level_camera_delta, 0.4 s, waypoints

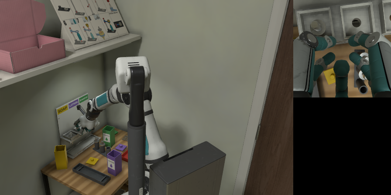R -351 860 1331, -39 85 35, 91 40 3, 33, tips 0 -30 147, 30 -10 147, 13 18 147, 12 -17 93, -21 -7 147. Camera 1802, 1 43 90, 100 -2 0

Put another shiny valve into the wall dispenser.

R601530510500524504501t500500500i500500500m500500500r500500500l500500500
